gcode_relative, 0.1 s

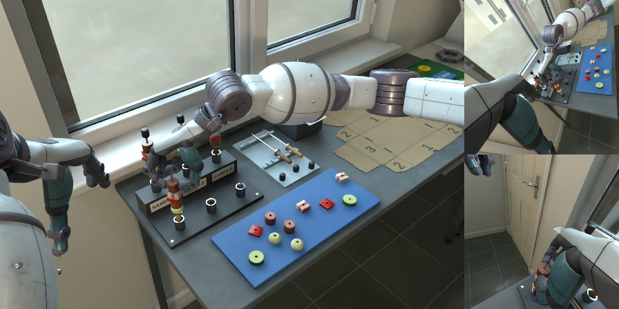R 765 149 947, -16 30 -94, 88 47 0, 13, tips 25 34 133, 26 79 135, 9 56 79. L 693 384 1117, 0 0 -100, -54 84 0, 119, tips 22 14 152, 30 -130 154, 6 -130 154. Base. Camera 207 548 1576, 53 -57 -62, -75 -66 -3

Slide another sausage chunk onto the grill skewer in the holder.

T1 G91 G1 X-0.3 Y-2.1 Z8.0 A0.0 B0.0 C0.0 S21.9
T1 M100 (thumb) 0.0 -4.4 -0.1
T1 M100 (index) -1.1 6.2 -0.3
T1 M100 (middle) 0.0 -1.0 4.1
